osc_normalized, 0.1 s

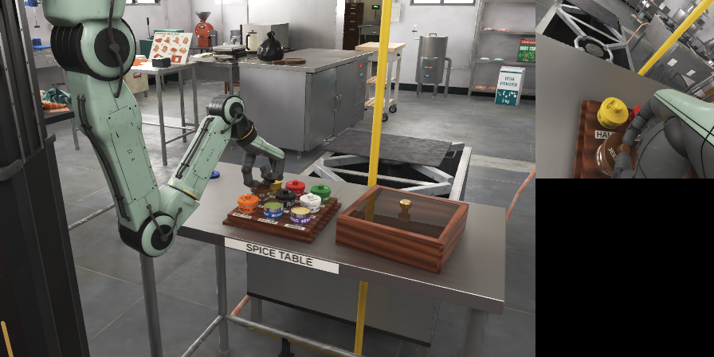R 400 302 71, -4 -3 -100, 87 50 -5, 4, tips 22 38 129, 24 70 131, 8 52 85, -13 49 76. Base. Camera 331 -898 558, 7 93 -36, 100 -7 0

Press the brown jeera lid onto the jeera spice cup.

[0.002, 0.001, -0.030, 0.009, -0.014, 0.000, 0.97, 0.000, 0.000, 0.000, 0.000, 0.000, 0.000, 0.000, 0.000, 0.000, 0.000, 0.000, 0.000, 0.000, 0.000, 0.000]
